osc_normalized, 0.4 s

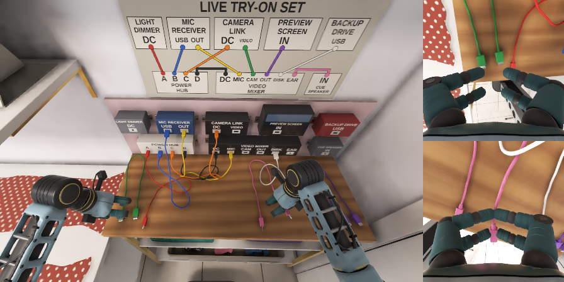R 380 -239 44, 2 -2 -100, 42 -91 3, 0, tips 19 -5 109, 19 7 109, -19 12 108, -19 -11 108. L 348 302 82, 17 -16 -97, -3 -99 16, 24, tips 19 21 110, 19 -20 109, -19 -20 109, -19 20 109. Base. Head 0 49. Camera 130 1 670, 66 0 -75, 0 -100 0

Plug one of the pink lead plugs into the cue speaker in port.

[0.081, -0.210, 0.070, -0.022, 0.056, 0.699, 1.00, 0.000, 0.000, 0.000, 0.000, 0.000, 0.000, 0.000, 0.000, 0.000, 0.000, 0.000, 0.000, 0.000, 0.000, 0.000, 0.000, 0.000, 0.000, 0.56, 0.000, 0.000, 0.000, 0.000, 0.000, 0.000, 0.000, 0.000, 0.000, 0.000, 0.000, 0.000, 0.000, 0.000, 0.000, 0.000, 0.000]
